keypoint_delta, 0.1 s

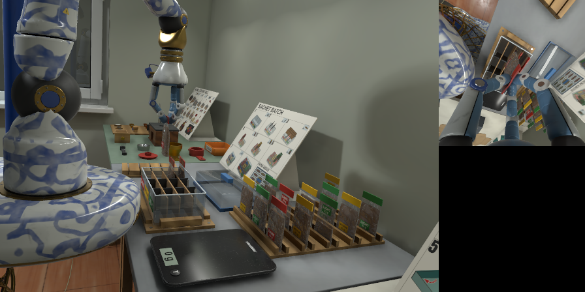R -125 131 888, 1 100 1, 94 -2 35, 3, tips 0 -11 146, 7 4 145, -8 5 145. Base. Camera 367, 2 21 98, 100 -9 0

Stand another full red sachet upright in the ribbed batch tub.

R491500502502500502493501499t500501499i500500500m501500500
